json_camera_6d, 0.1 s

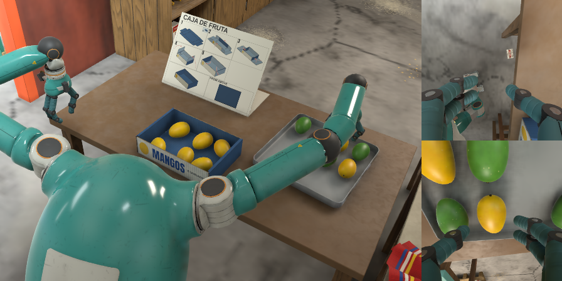R 464 -27 1548, 8 61 79, -79 -44 42, 63, tips 0 -41 146, 12 39 147, -12 39 147. L -479 -88 1443, -5 77 64, 56 -51 65, 39, tips 0 29 145, 12 -27 146, -12 -27 146. Base. Camera 1839, 5 -76 -64
{"right": {"position": [0.464, -0.027, 1.548], "rotation": [-0.603, 0.661, -0.446, -0.793, -0.438, 0.424], "gripper": 0.063, "thumb": [0.000, -0.041, 0.146], "index": [0.012, 0.039, 0.147], "middle": [-0.012, 0.039, 0.147]}, "left": {"position": [-0.479, -0.088, 1.443], "rotation": [-0.826, -0.388, 0.409, 0.562, -0.508, 0.652], "gripper": 0.039, "thumb": [0.000, 0.029, 0.145], "index": [0.012, -0.027, 0.146], "middle": [-0.012, -0.027, 0.146]}, "base": [0.000, 0.000, 0.000]}

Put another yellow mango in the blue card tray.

{"right": {"position": [0.467, -0.023, 1.555], "rotation": [-0.600, 0.671, -0.436, -0.794, -0.431, 0.430], "gripper": 0.063, "thumb": [0.000, -0.041, 0.146], "index": [0.012, 0.039, 0.147], "middle": [-0.012, 0.039, 0.147]}, "left": {"position": [-0.479, -0.088, 1.443], "rotation": [-0.827, -0.387, 0.408, 0.561, -0.510, 0.652], "gripper": 0.039, "thumb": [0.000, 0.028, 0.145], "index": [0.012, -0.027, 0.147], "middle": [-0.012, -0.027, 0.147]}, "base": [0.000, 0.000, 0.000]}
